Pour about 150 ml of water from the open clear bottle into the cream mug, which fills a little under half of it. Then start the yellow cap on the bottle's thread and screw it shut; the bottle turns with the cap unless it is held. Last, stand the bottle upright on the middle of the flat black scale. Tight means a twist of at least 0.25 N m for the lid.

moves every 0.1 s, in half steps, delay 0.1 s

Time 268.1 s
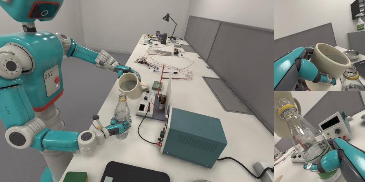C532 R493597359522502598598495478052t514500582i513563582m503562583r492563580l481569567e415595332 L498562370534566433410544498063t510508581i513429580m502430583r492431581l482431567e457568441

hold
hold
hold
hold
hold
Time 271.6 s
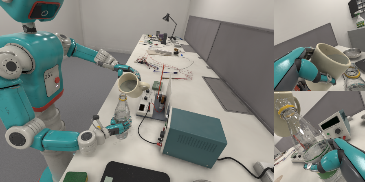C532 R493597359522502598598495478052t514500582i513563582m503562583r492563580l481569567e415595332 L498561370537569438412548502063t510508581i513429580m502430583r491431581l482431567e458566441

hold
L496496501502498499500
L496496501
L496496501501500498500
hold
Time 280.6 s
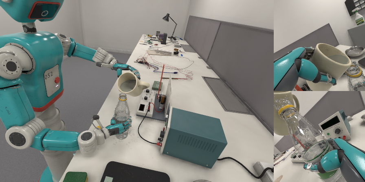C532 R493597359522502598598495478052t514500582i513563582m503562583r492563580l481569567e415595332 L498560370541573445415553506063t510508581i514430581m503430583r492432581l482431567e459564440

hold
hold
L498496501501500498500
hold
hold
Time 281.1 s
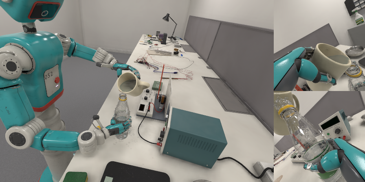C532 R493597359522502598598495478052t514500582i513563582m503562583r492563580l481569567e415595332 L498560370542573446416553507063t510508581i514430581m503430583r492432581l482431567e459564440

L496498501
hold
hold
hold
hold
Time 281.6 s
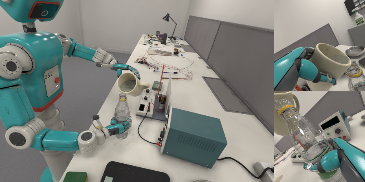C532 R493597359522502598598495478052t514500582i513563582m503562583r492563580l481569567e415595332 L498560370542573446416553507063t510508581i514430581m503430583r492432581l482431567e459564440

L496496501502500499500
hold
hold
hold
hold
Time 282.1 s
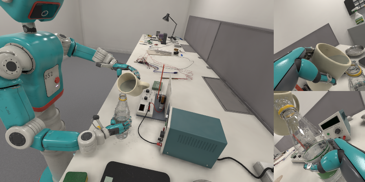C532 R493597359522502598598495478052t514500582i513563582m503562583r492563580l481569567e415595332 L498560370542573446416553507063t510508581i514430581m503430583r492432581l482431567e459564440

hold
L496496501502500499500
hold
hold
hold
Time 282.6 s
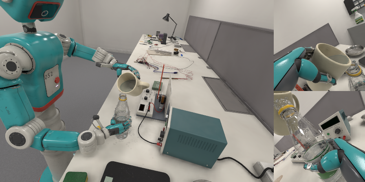C532 R493597359522502598598495478052t514500582i513563582m503562583r492563580l481569567e415595332 L497560370542574447416553508063t510508581i514430581m503430583r492432581l482431567e459564440

hold
hold
hold
L498496501501498498500
hold
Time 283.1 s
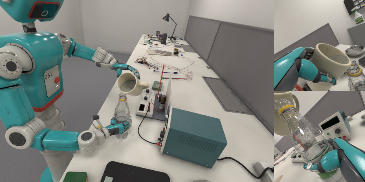C532 R493597359522502598598495478052t514500582i513563582m503562583r492563580l481569567e415595332 L498560370542574447416553507063t510508581i514430581m503430583r492432581l482431567e459564440

hold
L498496501502500499500
hold
hold
L496496501501500498500
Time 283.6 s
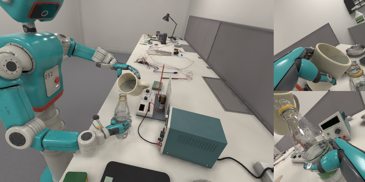C532 R493597359522502598598495478052t514500582i513563582m503562583r492563580l481569567e415595332 L498560370542574448416553508063t510508581i514430581m503430583r492432581l482431567e460563439

Lt501463497i499525501m500520499
hold
hold
hold
hold
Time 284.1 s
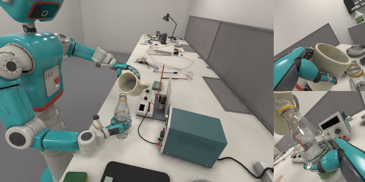C532 R493597359522502598598495478052t514500582i513563582m503562583r492563580l481569567e415595332 L498560370543574449416554508063t512508581i512430581m502431583r492433581l482431567e460563439

hold
Lt497462497i501525502r501507501
L496496501502500499500
L496496501504500499500
L496496501503500497500
